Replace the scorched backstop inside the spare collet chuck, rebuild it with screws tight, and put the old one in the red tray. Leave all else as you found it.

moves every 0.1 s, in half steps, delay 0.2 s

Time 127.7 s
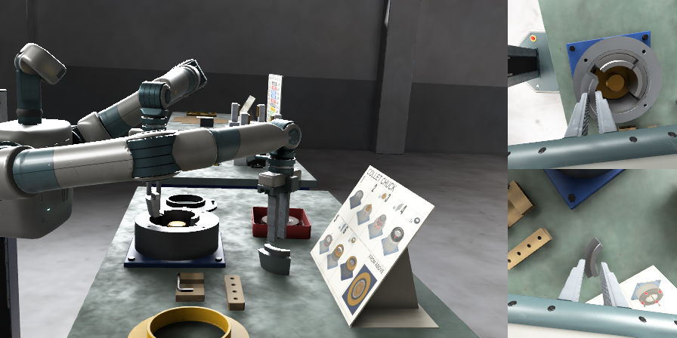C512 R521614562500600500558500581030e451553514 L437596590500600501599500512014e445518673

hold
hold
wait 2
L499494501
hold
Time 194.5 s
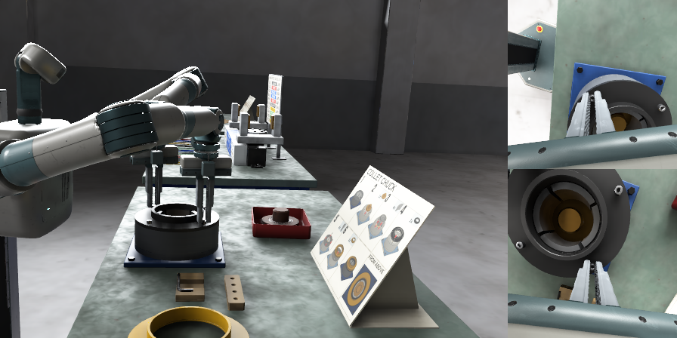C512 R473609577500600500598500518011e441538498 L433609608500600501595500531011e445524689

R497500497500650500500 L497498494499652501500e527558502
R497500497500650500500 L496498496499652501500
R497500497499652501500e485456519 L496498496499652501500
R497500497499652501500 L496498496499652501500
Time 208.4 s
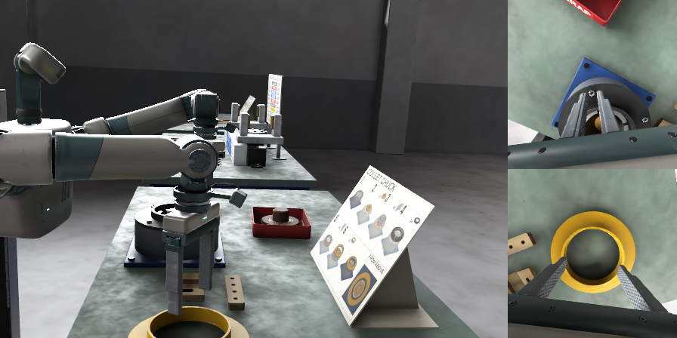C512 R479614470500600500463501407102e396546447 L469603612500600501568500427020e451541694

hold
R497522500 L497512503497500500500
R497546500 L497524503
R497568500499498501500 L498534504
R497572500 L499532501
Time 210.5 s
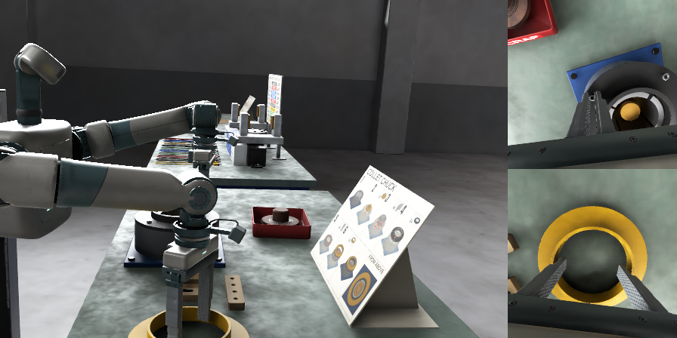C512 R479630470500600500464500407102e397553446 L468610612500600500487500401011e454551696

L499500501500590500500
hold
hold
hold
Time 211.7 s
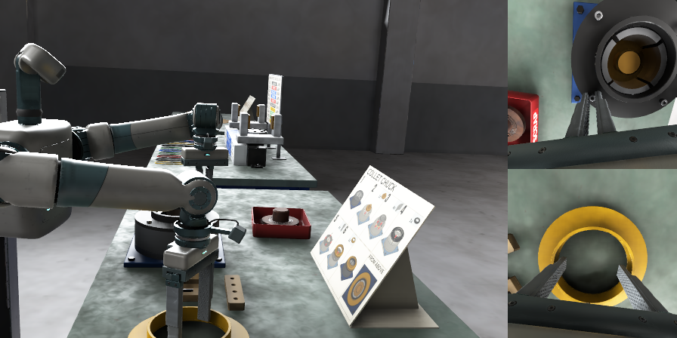C512 R479630470500600500464500407102e397553446 L468610612500600500405500468012e456557695

hold
R499498501500500500526 L496498501500500500510
R499500501 L496496501500500500508
hold
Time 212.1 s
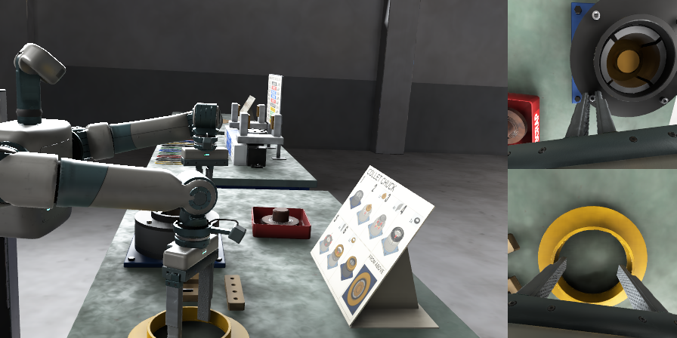C512 R478630470500600500464500407104e397553446 L468610612500600500405500469012e456557695

R497492503 L500490503
R497466503 L500468506
R497432508e498470507 L497444514500496500500
R495396527e501456513 L487430548499480499500
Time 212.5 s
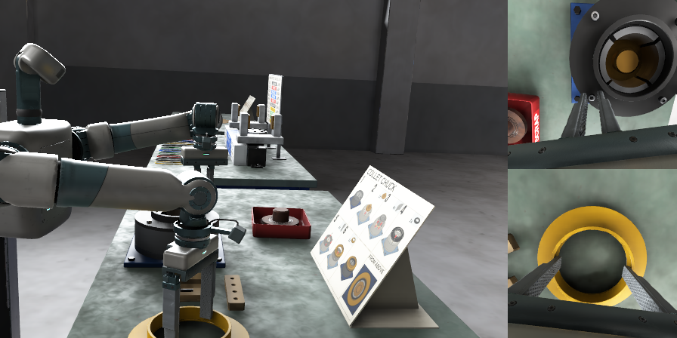C512 R478630469500600500464500407123e397553446 L468609612499600500405500469020e456557694

R488382552499496499500e503446519 L478430585499460499540
R479394593499490499500 L472440621499444499540
R472414626499486499500 L472448640500438500540
R467438650500484500500 L469456646501434501540e424484619
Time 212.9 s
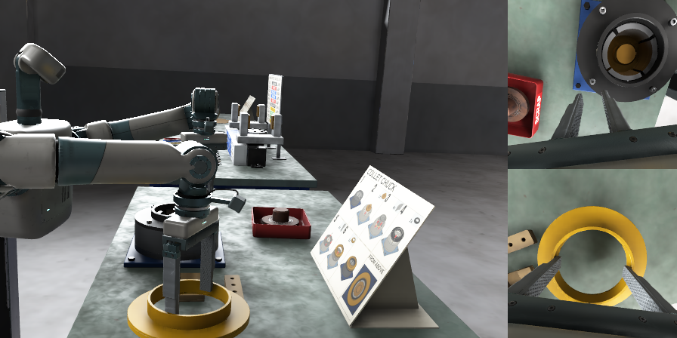C512 R478614474500600500465500406123e396547447 L467598621500600500410500456053e452551700

R464450658500482500500 L469458646501434501540e409472619
R462458663501482501500 L469458646501434501527e398466613
R464458664501482501500 L469458640500436500500e400478604
R464460664501482501500 L471464622500444500500e415494584
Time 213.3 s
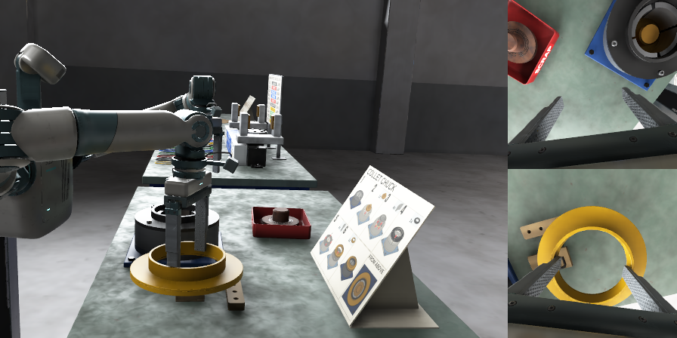C512 R473604499501600499474500403123e400539452 L462591645500600500433500426128e439547721

R465464666500482500500 L478472597501456501500e431492561
R464470667500482500500 L486484562501472501500e456492535
R464478667500482500500
R464484667501482501500e565452600
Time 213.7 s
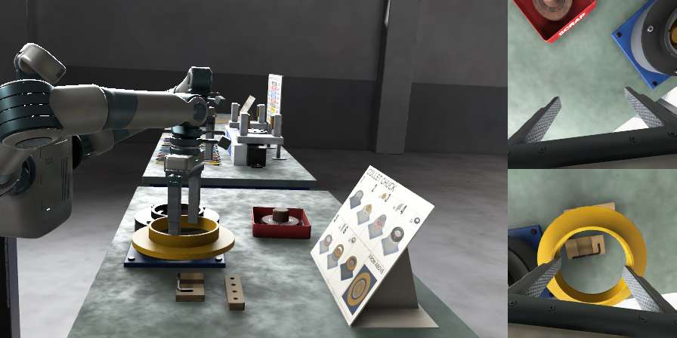C512 R467598527500600499484499401123e408530462 L458585665500600499460499408128e423544737

R464492667503480500500e565456609
R464494667503480500500e563460619
R462494668503482500500e561464626
R462494665501482501500
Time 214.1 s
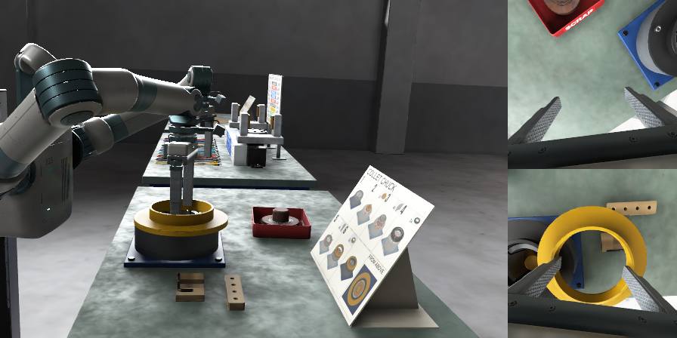C512 R461596555500600499495499400123e419521479 L457584667500600500463500407128e420544739

R464496658501482501500
R471506630501486499500
R476516595501490499500
R487514553
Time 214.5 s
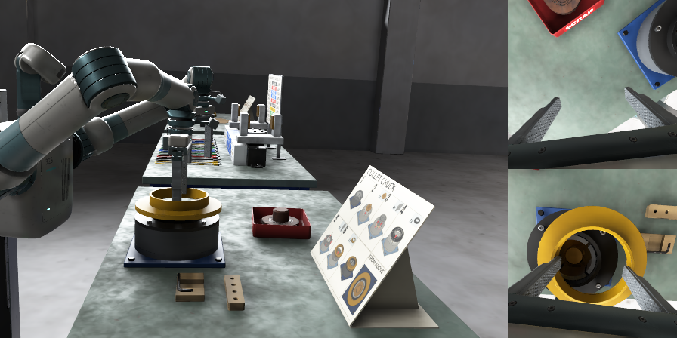C512 R455595583500600499506499400123e429515501 L457584667500600500463500407128e420544739

hold
hold
hold
hold
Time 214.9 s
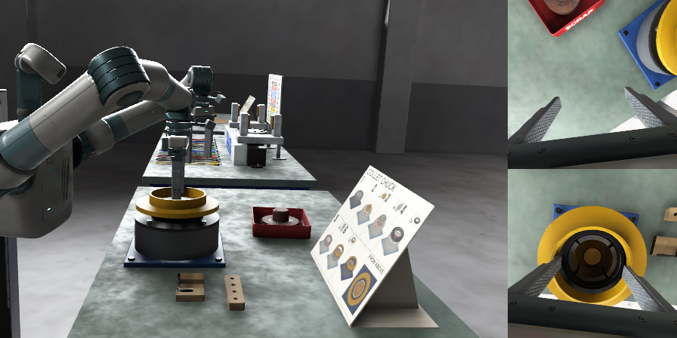C512 R453598592500600499509499400123e433515512 L457584667500600500463500407128e420543739

hold
hold
hold
L497496494
hold
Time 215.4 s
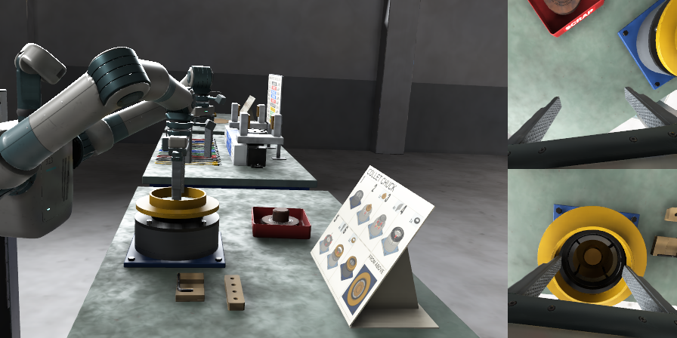C512 R453598593500600500509500400123e433515512 L457584667500600500463500407128e420544739

L497496494
hold
L497498497
hold
hold
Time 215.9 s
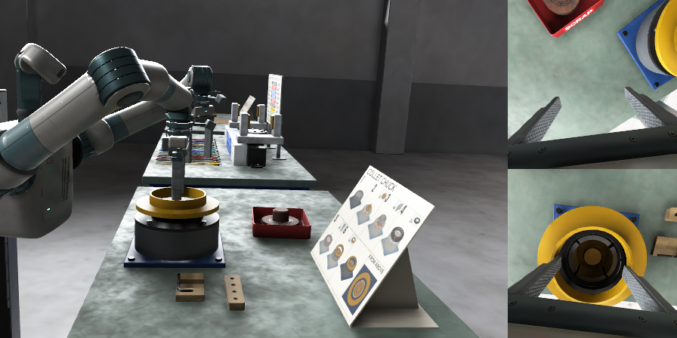C512 R453598593500600500509500400123e433515512 L457584667500600500463500407128e420543738

R499508496
R499520493
R499526493
R499522496
R499518499
R499516499
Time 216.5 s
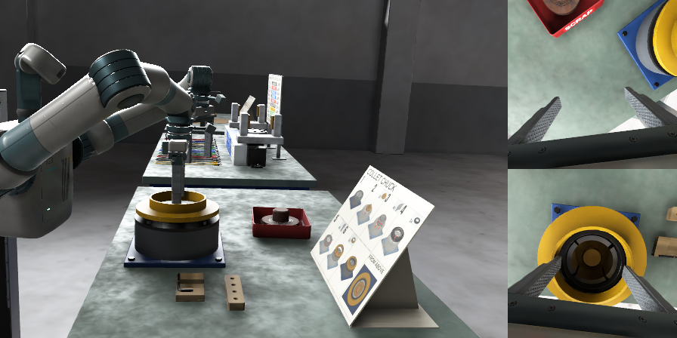C512 R453601592500600500508500400123e434516511 L457584667500600500463500407128e420543739

R499510499
hold
hold
R499500499
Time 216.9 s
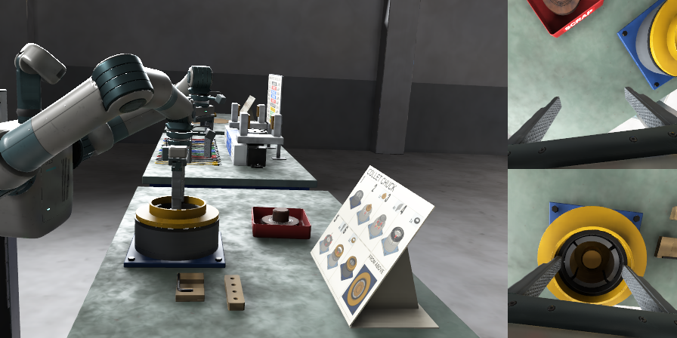C512 R453605592500600500509500400123e435518511 L457584667500600500463500407128e420543739

hold
R497502497
R497504494
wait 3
R497502494500498500490
R497502494500498500490
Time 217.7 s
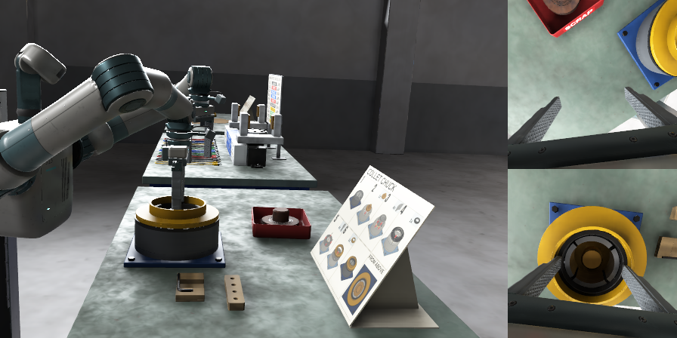C512 R453605592500600500509500400123e435518511 L457584667500600499463500407128e420543739

R499500496500500500490
R499490499500500500489
R499464496e487484498
R496440484e476474486
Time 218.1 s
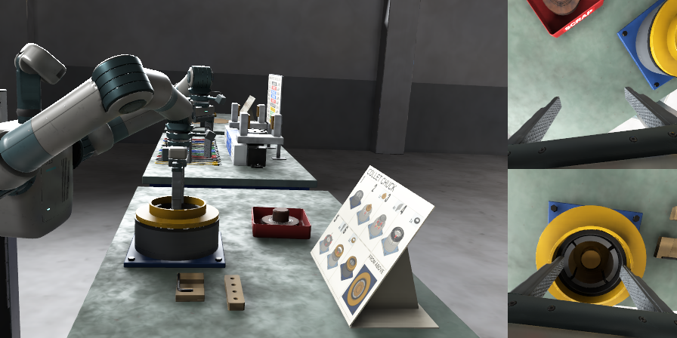C512 R453605591500600500509500400112e435518511 L457584667500600500463500407128e420543738

R495424447
R491426405501500499526
R490436368
R489448350
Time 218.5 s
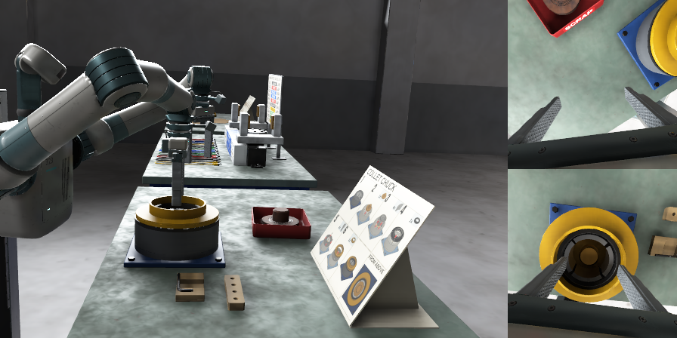C512 R453597589500600499509499400102e432514508 L457584667500600499463500407128e420543738

R488454345e427516374
R488458348e425522384
R490464368e432522402
R489472393
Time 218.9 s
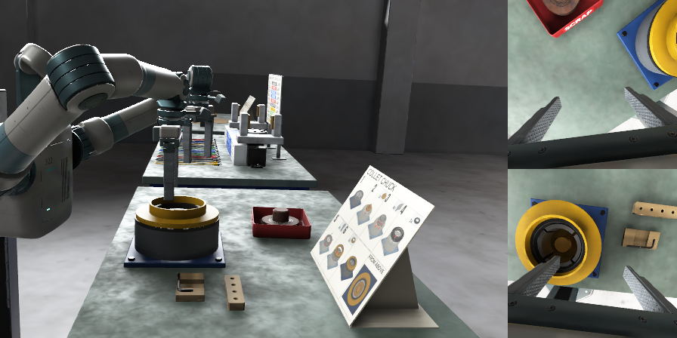C512 R452587565501600501509501400128e420515486 L457584667500600500463500407128e420543738

R493482433
hold
hold
hold
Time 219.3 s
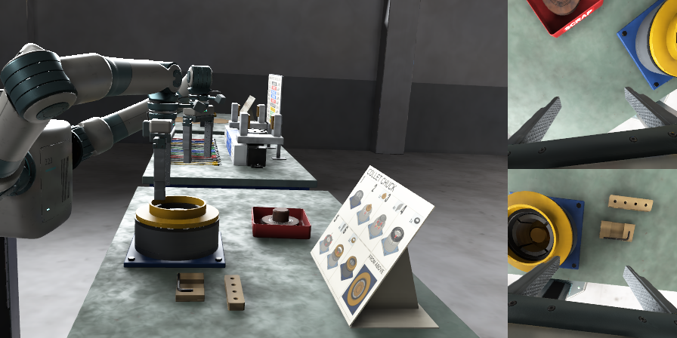C512 R450582546501600501509501400128e409519471 L457584667500600500463500407128e420543739

hold
hold
hold
hold
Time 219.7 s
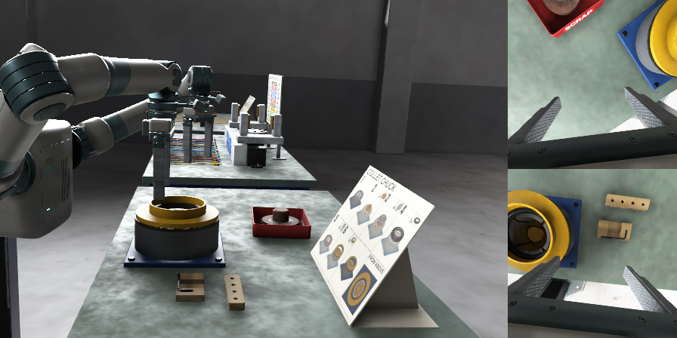C512 R451582545501600500509500400128e409519471 L457584667500600500463500407128e420543738

R497498500
hold
hold
hold
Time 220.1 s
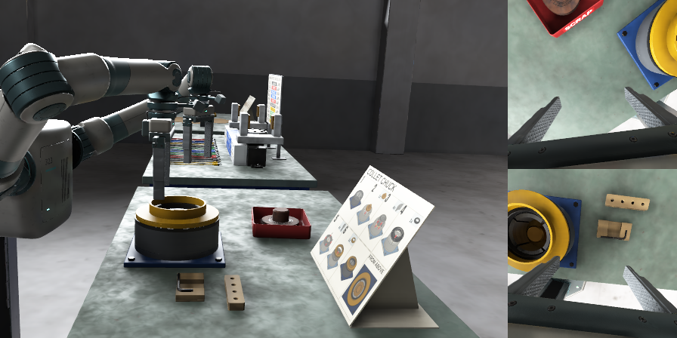C512 R451582545500600500509500400128e409519471 L457584667500600500463500407128e420543738

hold
hold
hold
hold
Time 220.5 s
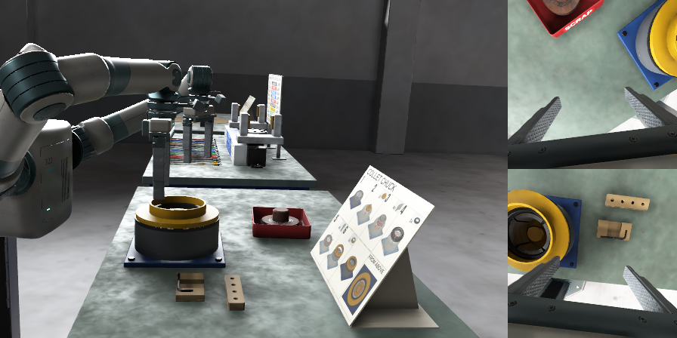C512 R450582545500600500509500400128e409519471 L457584667500600500463500407128e420543738

done
